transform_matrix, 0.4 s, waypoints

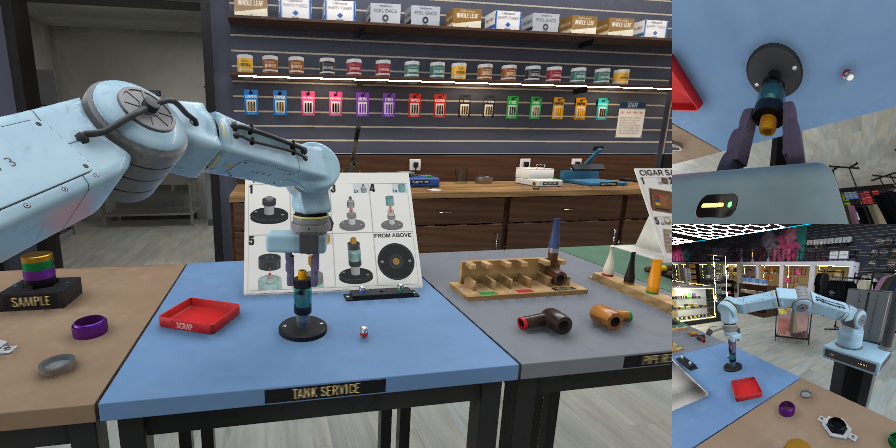R 669 -349 101, 0 1 -100, -21 -98 -1, 31. Camera -24 -281 348, 97 -16 -20, -16 -99 1
matrix: 0.978 -0.207 0.001 0.669 -0.207 -0.978 0.007 -0.349 -0.001 -0.007 -1.000 0.101; gripper: 0.031

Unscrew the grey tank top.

matrix: 0.778 0.628 0.001 0.682 0.628 -0.778 0.014 -0.345 0.009 -0.010 -1.000 0.101; gripper: 0.026
